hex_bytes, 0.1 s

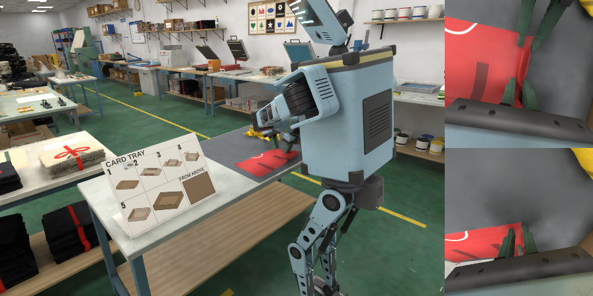R 294 656 1505, 24 88 -40, 78 7 62, 17. L 346 657 1438, -23 95 19, 78 7 62, 15. Base. Camera 1474, -2 40 92, 100 5 0

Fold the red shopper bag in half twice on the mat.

7FD7F08048358077E4ECC7FE7F180082D7ED807EE9800800800
